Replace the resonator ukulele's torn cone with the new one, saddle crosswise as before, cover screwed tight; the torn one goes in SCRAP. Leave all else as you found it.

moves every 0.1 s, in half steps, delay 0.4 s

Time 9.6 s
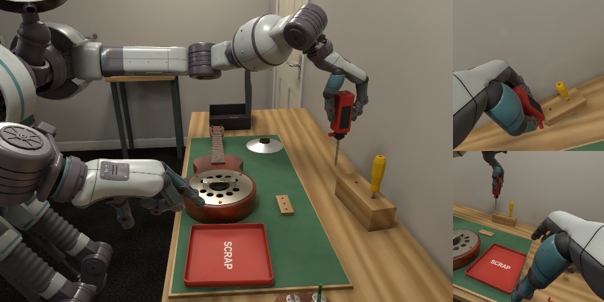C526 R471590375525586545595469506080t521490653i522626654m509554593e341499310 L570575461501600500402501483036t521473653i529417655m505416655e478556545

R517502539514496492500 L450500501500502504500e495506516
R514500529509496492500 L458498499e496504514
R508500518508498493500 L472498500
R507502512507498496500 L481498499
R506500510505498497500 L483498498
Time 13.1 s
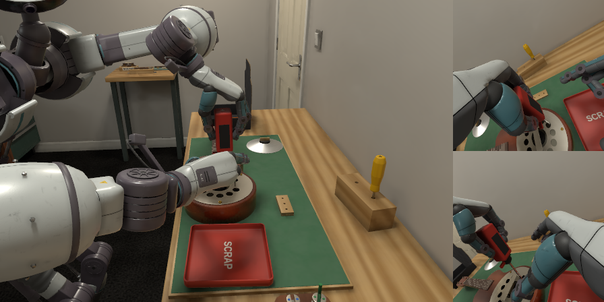C526 R493591416494539592599491510080t521490653i522626654m509554593e380547299 L493581437500600501401500486036t521473653i529417655m505416655e476528549

hold
hold
L499498498
hold
R500502504
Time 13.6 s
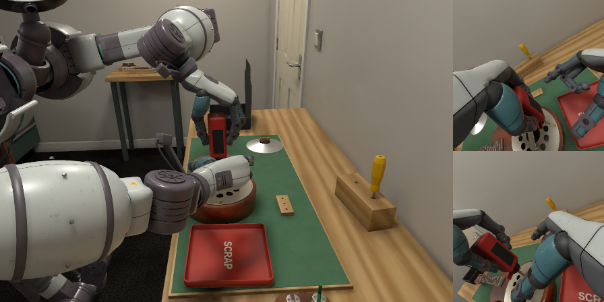C526 R495592418487534593599500514080t521490653i522626654m509554593e387546301 L493582437500600500401500486036t521473653i529417655m505416655e476528547

R506506522 L500498500
R510512542
R511518560
R510520566
R503518558
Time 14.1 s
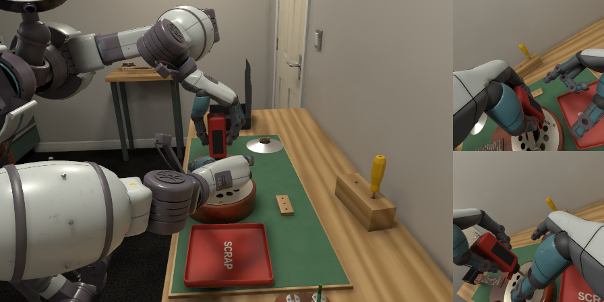C526 R496592420488534593599499513080t521490653i522626654m509554593e388546301 L493582437500600500401500486036t521473653i529417655m505416655e476528547

R499514542
R507506521
R518500508
R522500502
R517500502
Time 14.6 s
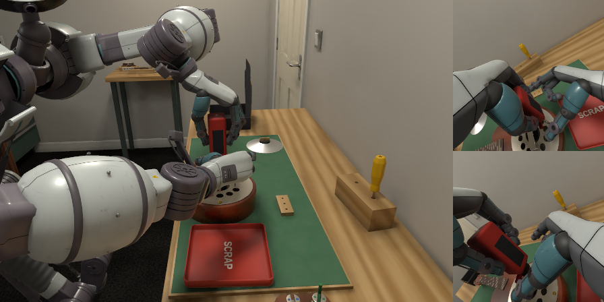C526 R498597435487534593599500514080t521490653i522626654m509554593e401548305 L493582437500600500401500486036t521473653i529417655m505416655e476528547

R510500501
Rt500503501
hold
R497498499
R483500498t501504501
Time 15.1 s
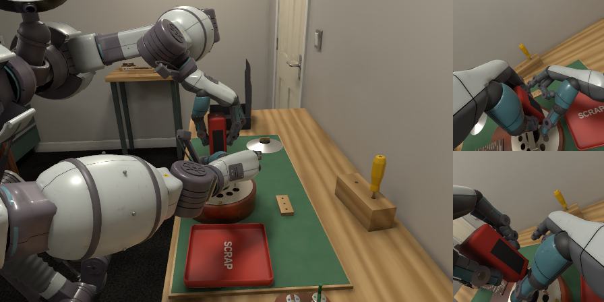C526 R502597436487534593599499514082t521488652i522626654m509554593e404549306 L493582437500600500401500486036t521473653i529417655m505416655e476528547

R472498491t501505501
R482488464t501502500
R501484437501498502500t500499500
R520502422499490503500
R534528421498480501500t500498500 L502500499500502500500
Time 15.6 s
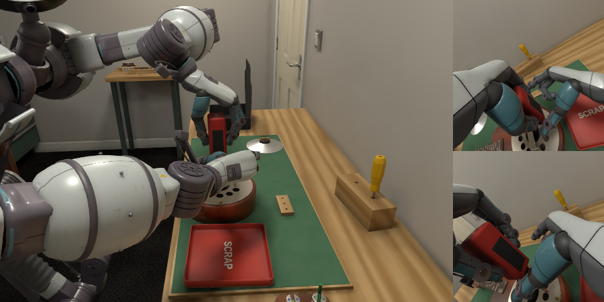C526 R499597435488534593599499513078t522492653i522626654m509554593e401548305 L493582437500600500401500486036t521473653i529417655m505416655e476528547

R543554430500472500500 L503504501500510500500
R545570442500468500500 L503508501498518501500
R541566454500470500500 L502510499498524501500
R530550464498478501500 L500510500498526501500e494508526
R514526480498488501500 L497510499498528501500e494510533
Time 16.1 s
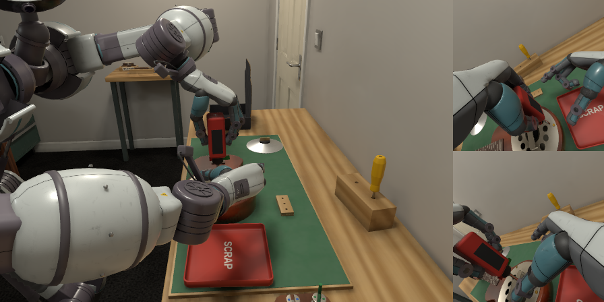C526 R503601416476534591597500526080t522490653i522626654m509554593e401547305 L493582437500600500401500489036t521473653i529417655m505416655e476529548

L497510499498528501500e494514533
L498508501498522501500e494512526
L500504500497516499500
L500502500
L500502500498502501500
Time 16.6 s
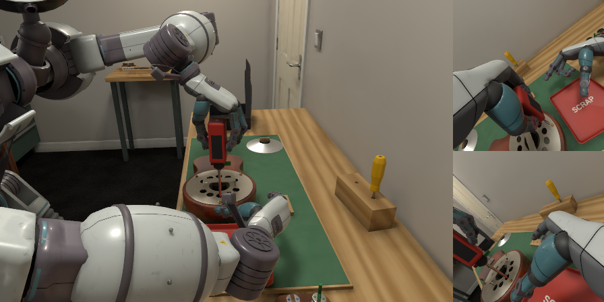C526 R509612408460534585591501542080t522490653i522626654m509554593e413551310 L493586436499600500401499514036t521473653i529417655m505416655e475532555

hold
hold
hold
L498504501
L498510501
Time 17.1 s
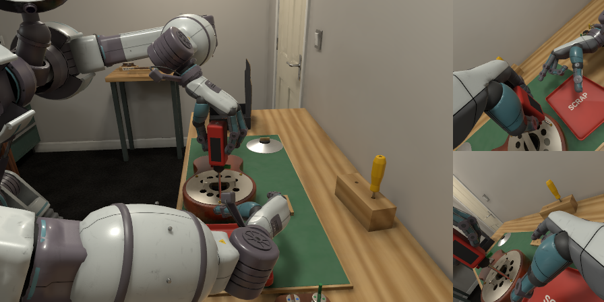C526 R509612408460534585591501542080t522490653i522626654m509554593e413550310 L493587436499600498402499521036t521473653i529417655m505416655e474534558

L500512500
L500510500
L500512500
L500514500
hold
L500514500
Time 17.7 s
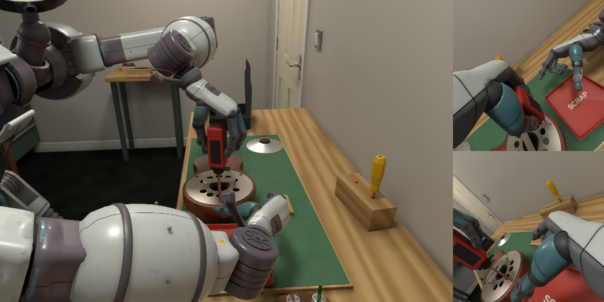C526 R509612408461534585591501542080t522490653i522626654m509554593e413550310 L493589436499600498402499521036t521473653i529417655m505416655e474535558

hold
hold
hold
hold
hold
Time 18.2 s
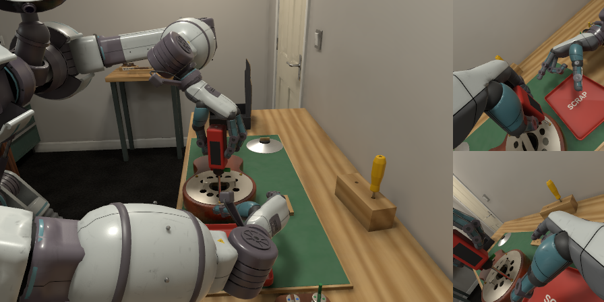C526 R509612408461534585591500542080t522490653i522626654m509554593e413550310 L493589436499600498402500521036t521473653i529417655m505416654e474536558

hold
hold
L501514502
hold
hold
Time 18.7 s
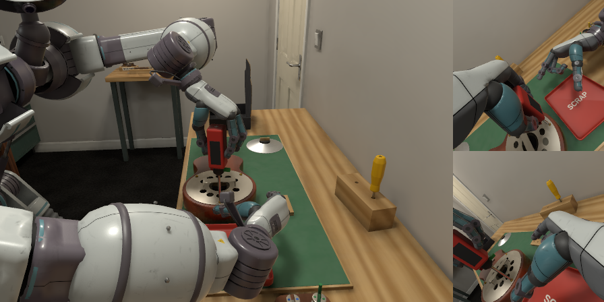C526 R509612408461534585591500542080t522490653i522626654m509554593e413550310 L493589436499600498402500521036t521473653i529417655m505416654e474536558

hold
hold
hold
hold
hold
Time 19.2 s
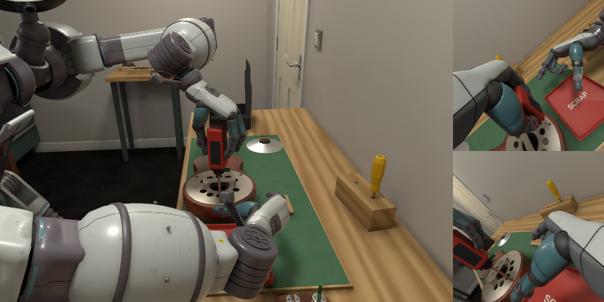C526 R509612408461534585591500542080t522490653i522626654m509554593e413550310 L493589436499600498402500521036t521473653i529417655m505416654e474536558

hold
hold
hold
L500516500t504474494i500519494m501508498
hold
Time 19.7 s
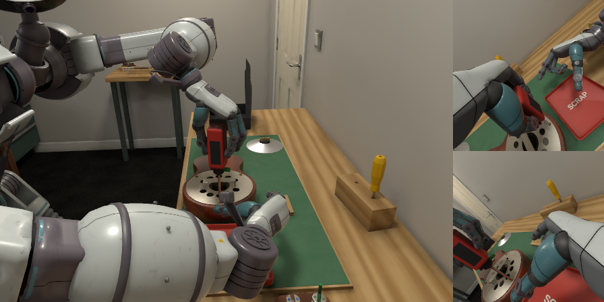C526 R509612408461534585591500542080t522490653i522626654m509554593e413550310 L493589436499600498402500521036t521473653i529417655m505416654e474536558

L501516502
L501516502
hold
L500516500
hold
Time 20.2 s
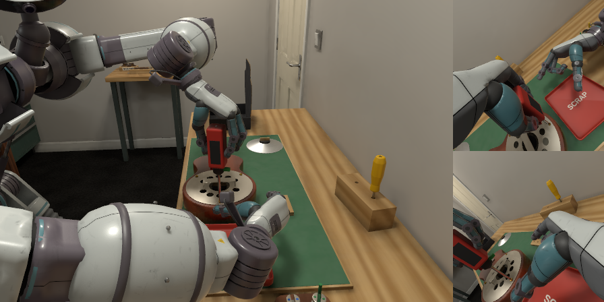C526 R509612408461534585591500542080t522490653i522626654m509554593e413550310 L493589436499600498402500521036t521473653i529418655m506416654e474535558

hold
L501516502
Lt502473493i500518494m500509497
hold
hold
